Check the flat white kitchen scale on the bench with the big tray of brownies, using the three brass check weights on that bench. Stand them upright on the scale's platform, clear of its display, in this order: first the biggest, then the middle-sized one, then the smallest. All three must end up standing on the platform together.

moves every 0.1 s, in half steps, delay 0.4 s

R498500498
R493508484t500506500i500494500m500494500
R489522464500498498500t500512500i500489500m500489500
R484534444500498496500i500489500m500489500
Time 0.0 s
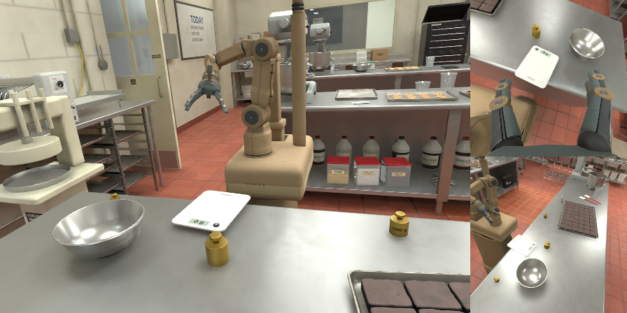C518 R471542504490560420402480497106t500437622i510562623m490562623e523500525

R482544429500498496500t500510499i500491499m500491499
R481548419500496496500t500501500i500499500m500499500
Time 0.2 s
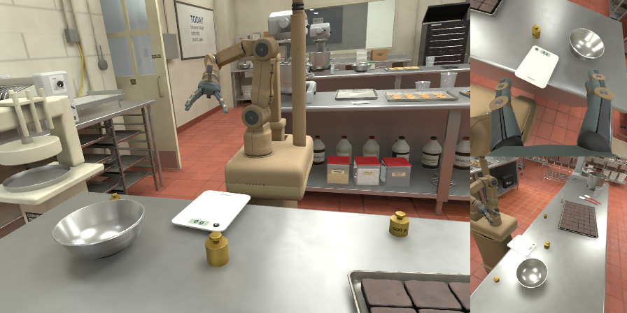C518 R471542504490560420402480497106t500437622i510562623m490562623e523500525

R481550415500496496500t500511502i500492502m500492502
R483552414500498494500t500498500i500498500m500498500
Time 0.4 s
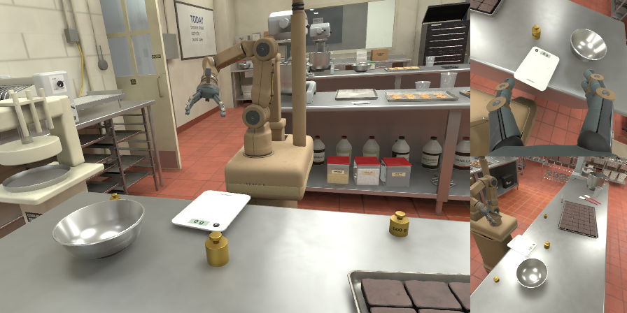C518 R469545499492560420402481496095t500445623i510554624m490554624e523500526

R487552412500498494500t500500499
R491552410498496494500t500500499i500499499m500499499
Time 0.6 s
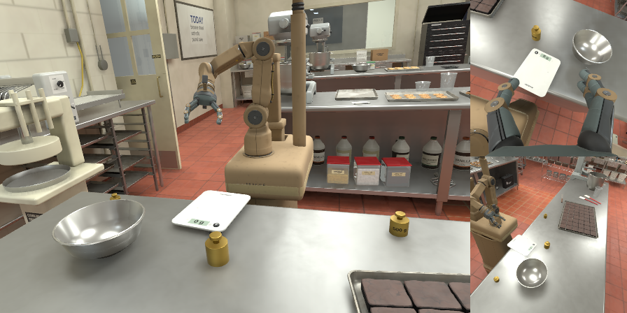C518 R468550490494560420402482494085t500450622i510549623m490549623e522500529

R495550410498496494500t500516500i500490500m500490500
R499550412500496494500t500503500i500498500m500498500
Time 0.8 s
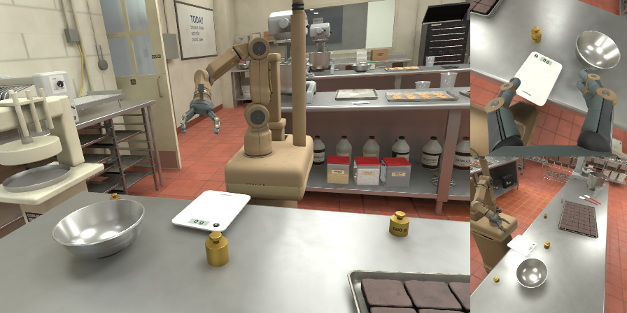C518 R466556481496560420402484493080t500453624i510548624m490548624e517499531

R505550412500494494500t500497499i500503499m500503499
R511548410498494494500t500492499i500506499m500506499
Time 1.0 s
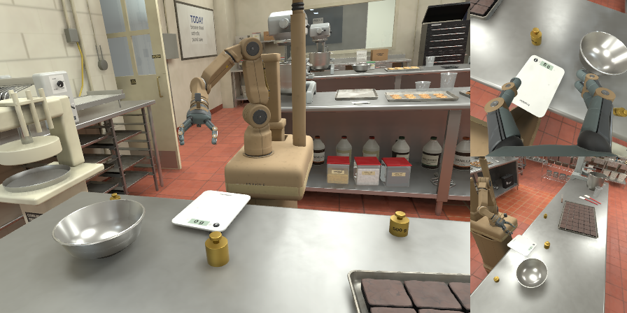C518 R465562471499560420401487491081t500451623i510546624m490546624e510499530

R515548411498496494500
R519546413500496494500i500502500m500502500
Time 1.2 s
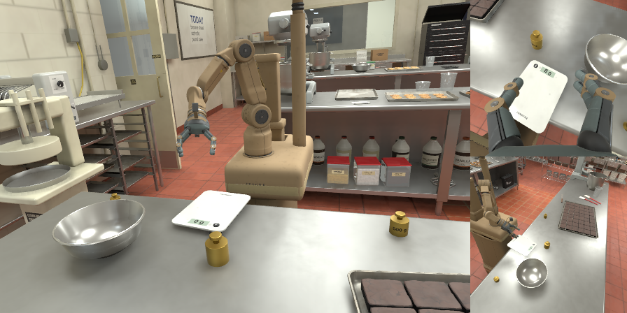C518 R465567461502560420401489489069t500458623i510542624m490542624e502500526

R523546413500496494500
R525546413498496494500
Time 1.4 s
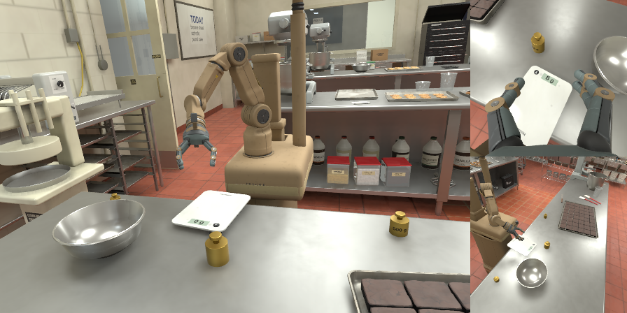C518 R466573451506560420401492487075t500455623i510544623m490544623e496502520

R525546415498496496500
R524544423498496496500
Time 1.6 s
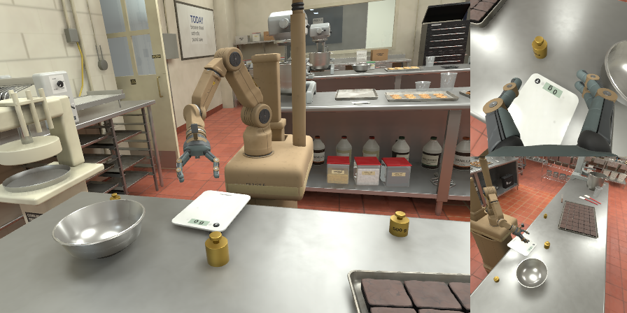C518 R468578442509559420401494485080t500452622i510546623m490546623e492506513

R520542435498498496500
R514536450498498498500
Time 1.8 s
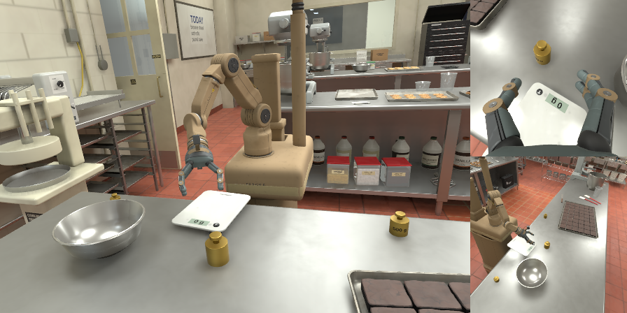C518 R471583432512559420401497483080t500452622i510547623m490547623e489510506

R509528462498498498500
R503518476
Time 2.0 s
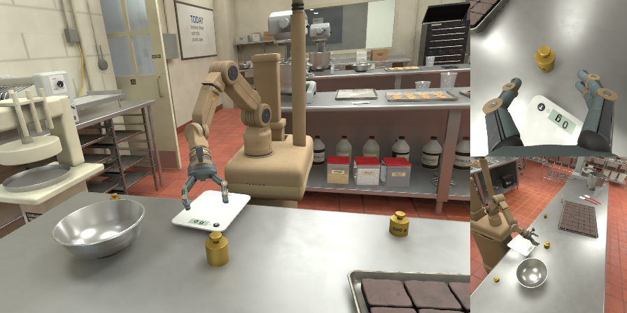C518 R474589423514559420402498481081t500452622i510547623m490547623e488515499

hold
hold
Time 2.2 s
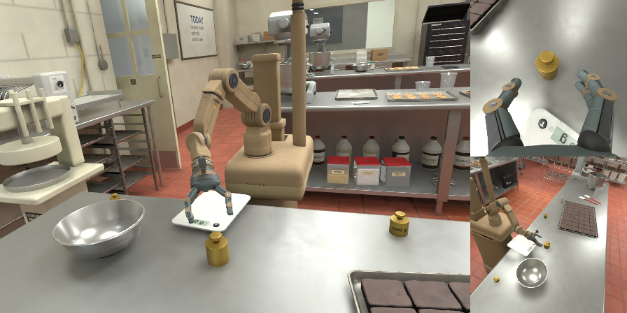C518 R476593416516558420402500481081t500452622i510547623m490547623e487520493

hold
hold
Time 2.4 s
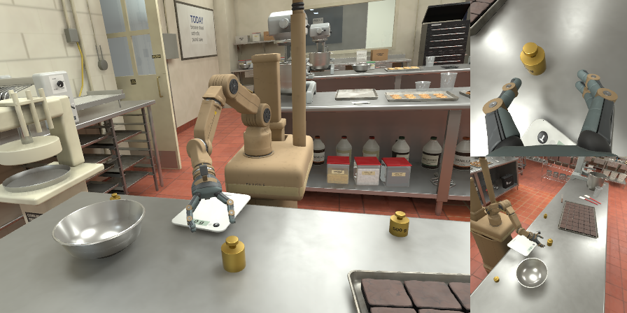C518 R477596412517558420402500480081t500452622i510547623m490547623e487524490

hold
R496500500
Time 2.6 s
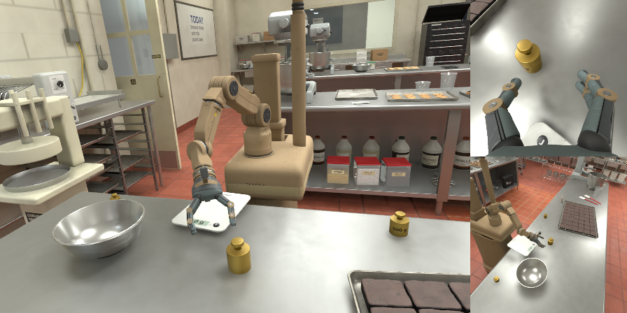C518 R477596412517558420402500480081t500452622i510547623m490547623e487526489

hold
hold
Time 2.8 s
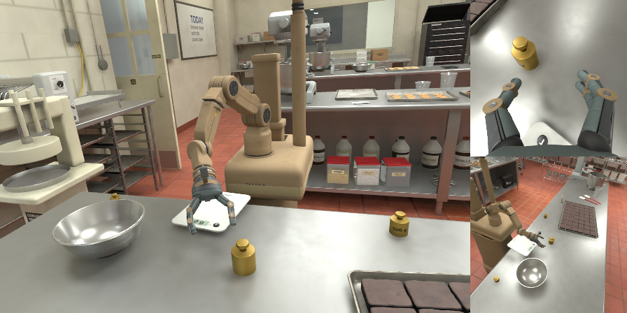C518 R477596412516558420402500480081t500452622i510547623m490547623e487526489

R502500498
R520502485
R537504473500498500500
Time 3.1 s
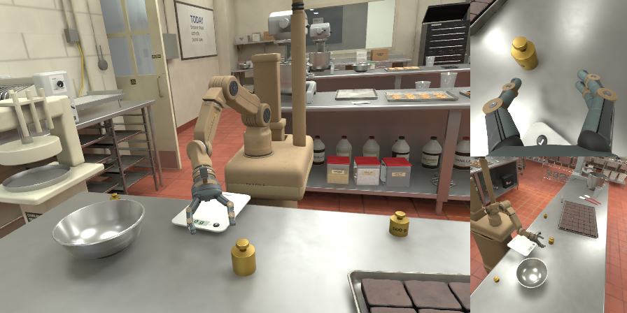C518 R477596412516558420402500480081t500452622i510547623m490547623e487526489

R551506466
R555506464498498500500
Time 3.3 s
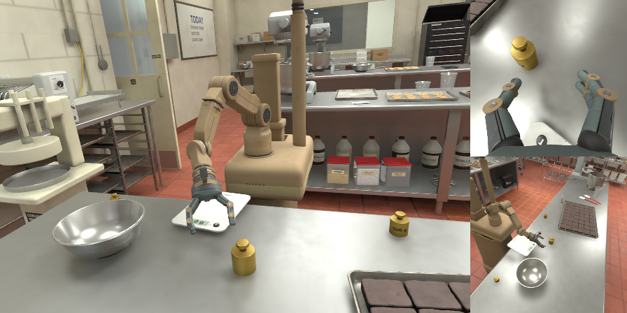C518 R477596412516558420402500480081t500452622i510547623m490547623e487526489

R545504469
R531502477
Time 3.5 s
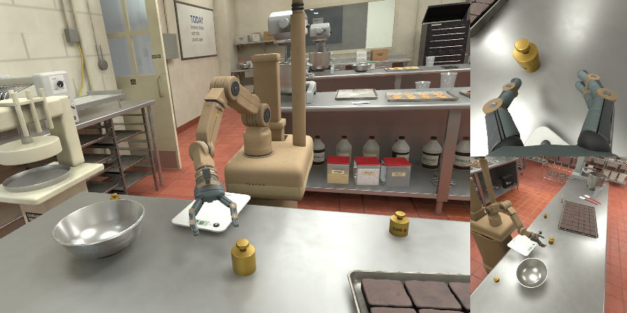C518 R480597409517558420402500480081t500452622i510547623m490547623e488526488

R516502489
hold
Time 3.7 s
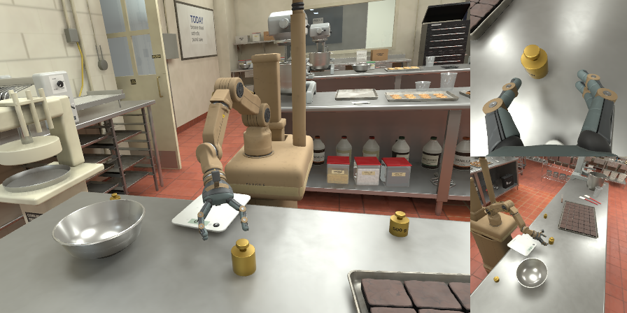C518 R486597405517558420402500479081t500452622i510547623m490547623e491527486

hold
R501518484t500504500i500497500m500497500
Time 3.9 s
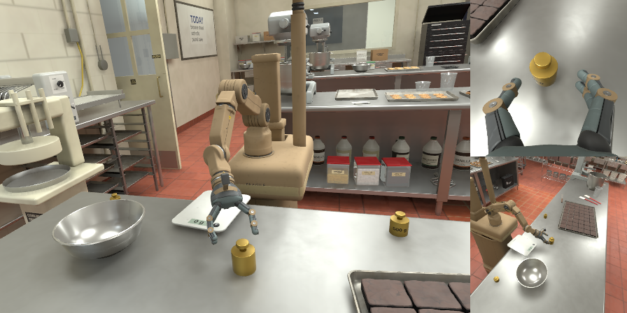C518 R491598402517557420402499479081t500452622i510547623m490547623e494528484

R507538466500498498500t500510500i500491500m500491500
R507538466t500513500i500488500m500488500
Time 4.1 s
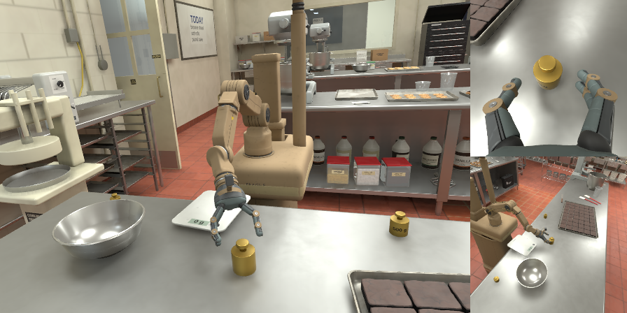C518 R493598401517557420402500479081t500452622i510547623m490547623e495529483

R503528476t500509500i500488500m500488500
R502514488t500505500i500488500m500488500
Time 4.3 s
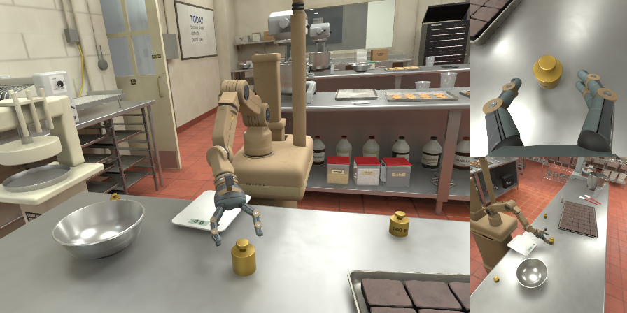C518 R493599401517557420402500479081t500452622i510547623m490547623e495529483

R500504498t500503500i500488500m500488500
Rt500504500i500494500m500494500
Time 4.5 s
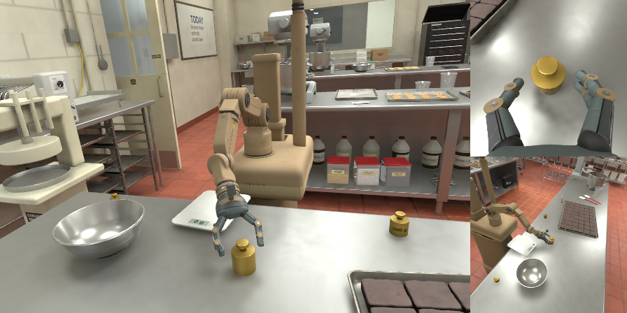C518 R494603396519557420403500478070t500458622i510543623m490543623e495534480

Rt500506500i500501500m500501500
Rt500507500i500499500m500499500
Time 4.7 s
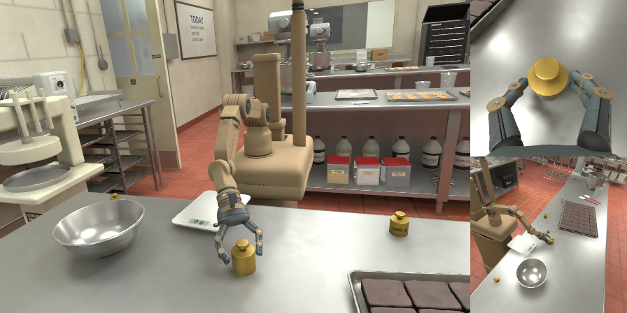C518 R494606394519557420403501478057t500464622i510535623m490535623e496538478

Rt500509499i500491499m500491499
Rt500519495i500481496m500481496
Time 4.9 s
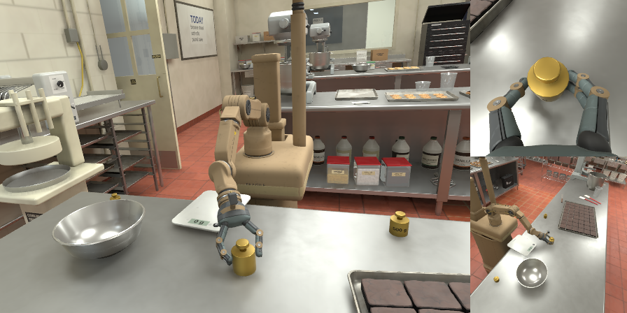C518 R494606394519557420403500478051t500465622i510531623m490530623e496539478

R496500500t500526491i500475493m500475493
hold
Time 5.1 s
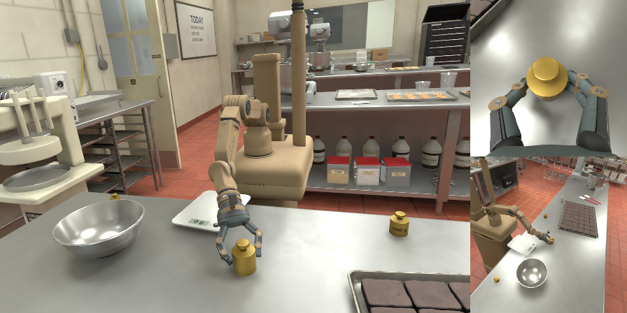C518 R494606394519557420403500478049t500467622i510531623m490531623e496539478

Rt500528491i500476493m500476493
R498496502
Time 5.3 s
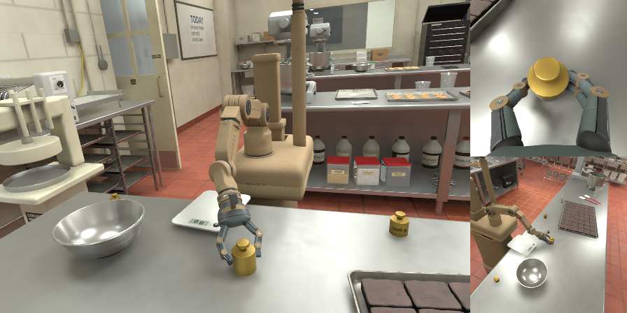C518 R494606394519557420403500478047t500468622i510531623m490530623e496539478

R498478502
R496458506
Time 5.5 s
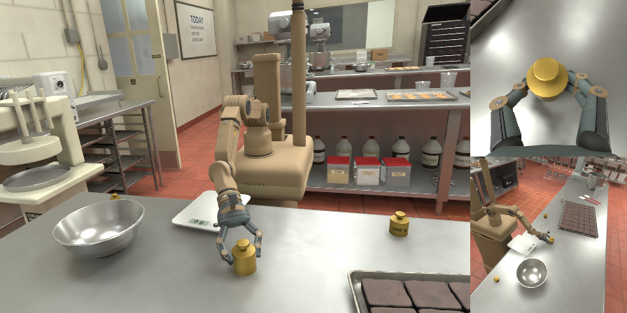C518 R494606394519557420403500478045t500469622i510529623m490528623e496539478

R491440526498498500500
R486432554498496500500
R479448579500494500500
